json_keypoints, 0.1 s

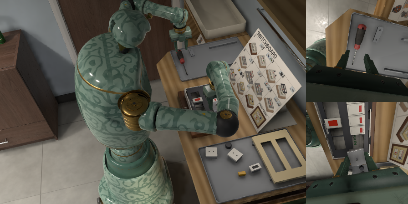R 444 -102 135, 0 -1 -100, 99 11 0, 44. L 409 369 110, 0 0 -100, 100 -2 0, 44. Base. Camera 85 -1005 1242, 6 67 -74, 97 -21 -11
{"right": {"points": [443.8, -100.5, 255.4, 412.0, -105.1, 135.4, 475.3, -98.2, 135.3]}, "left": {"points": [408.5, 369.3, 230.3, 440.8, 368.9, 110.3, 376.6, 370.1, 110.2]}, "base": [0.0, 0.0, 0.000]}

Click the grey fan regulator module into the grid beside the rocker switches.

{"right": {"points": [449.6, -72.3, 248.9, 423.0, -72.2, 128.8, 476.8, -73.0, 129.0]}, "left": {"points": [408.2, 369.2, 230.4, 440.6, 368.7, 110.5, 376.4, 369.9, 110.3]}, "base": [-0.1, 0.0, 0.000]}
